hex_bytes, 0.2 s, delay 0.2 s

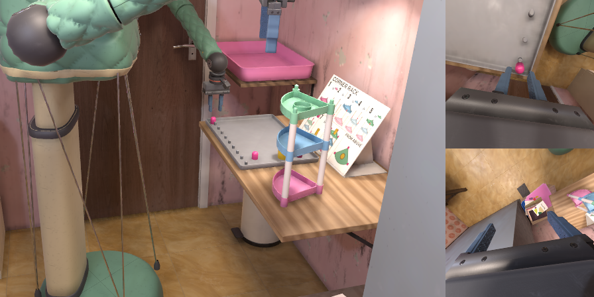R 104 249 1073, 0 100 0, -3 0 100, 110. L 10 833 2212, 0 100 -1, -95 0 -31, 34. Base. Camera 1712, 2 42 91, 100 -5 0

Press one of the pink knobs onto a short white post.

800800800800800800000800800800800800800B1D800800800
